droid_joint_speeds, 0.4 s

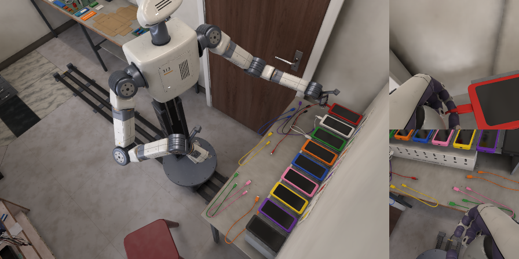R joints 15 27 -27 126 52 -96 55, 365 -64 1060, -51 44 -74, 86 21 -46, 11, tips 17 29 107, 17 66 108, 6 43 74, -10 40 66, -22 39 60. L joints 22 38 3 56 -1 -68 107, 532 679 916, 41 6 -91, 38 -92 10, 0, tips 18 -39 105, 19 -54 106, 7 -43 68, -10 -41 60, -22 -41 54. Torso joints 880. Base. Camera 863 -348 2104, -49 25 -84, 59 80 -10

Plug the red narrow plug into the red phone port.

[0.00, 0.00, 0.00, 0.00, 0.00, 0.00, 0.00, 0.88, 0.000, 0.000, 0.000, 0.000, 0.000, 0.000, 0.000, 0.000, 0.000, 0.000, 0.000, 0.000, 0.000, 0.000, 0.000, -0.05, 0.03, -0.05, 0.05, -0.04, 0.04, -0.07, 0.91, 0.000, 0.004, 0.000, -0.001, -0.006, 0.000, -0.002, 0.001, 0.006, 0.000, 0.000, 0.003, 0.000, 0.003, 0.011, 0.000, 0.000, 0.000, 0.000]
